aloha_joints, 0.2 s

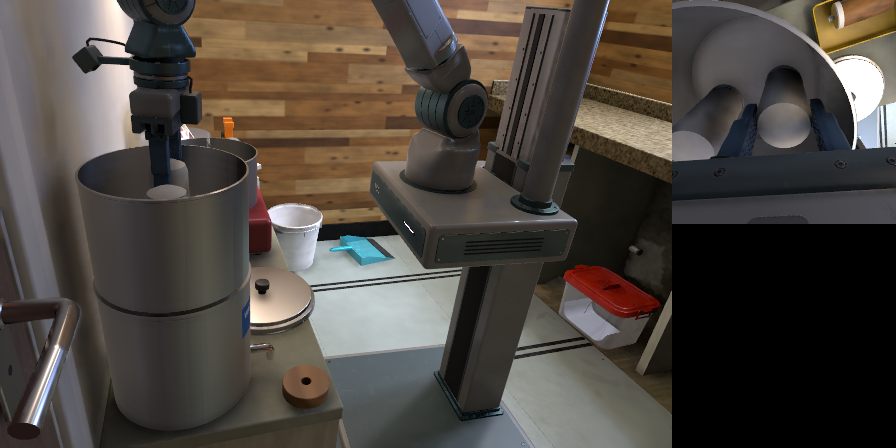R joints -16 35 15 82 -10 64 -138, 584 249 1016, 1 0 -100, -16 -99 0, 49. Torso joints 519. Camera 518 877 1252, -24 -87 -44, -97 23 7
[-0.273, 0.618, 0.267, 1.424, -0.179, 1.110, -2.413, 0.44, 0.519]

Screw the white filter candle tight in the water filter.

[-0.338, 0.610, 0.164, 1.427, -0.111, 1.100, -1.974, 0.35, 0.519]
